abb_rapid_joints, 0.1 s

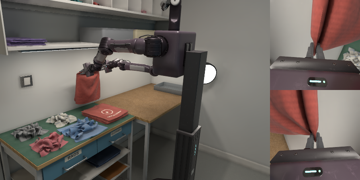R joints 42 0 -19 56 8 -31 -78, 835 -132 1176, 93 2 -38, 38 1 93, 7. L joints 90 11 -124 54 -15 -33 43, 830 96 1176, 93 2 -38, -38 -1 -93, 7. Torso joints 944. Base. Camera -492 1199 1517, 55 -79 -28, -82 -58 3
T_ROB_R: MoveAbsJ [42.1,-0.2,-18.6,56.2,8.4,-30.6,-78.0], vmax, fine, tool0;
T_ROB_R: g_MoveTo 7.2;
T_ROB_L: MoveAbsJ [89.7,10.7,-124.1,53.9,-15.1,-33.0,43.0], vmax, fine, tool0;
T_ROB_L: g_MoveTo 7.4;
Set_torso [943.9];
Set_base [0.0,0.0,0.0];

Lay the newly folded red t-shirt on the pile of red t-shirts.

T_ROB_R: MoveAbsJ [40.9,0.0,-18.9,56.8,8.8,-30.1,-77.9], vmax, fine, tool0;
T_ROB_R: g_MoveTo 5.1;
T_ROB_L: MoveAbsJ [89.2,11.0,-124.5,54.7,-14.4,-34.0,42.9], vmax, fine, tool0;
T_ROB_L: g_MoveTo 5.2;
Set_base [0.0,-0.2,0.0];
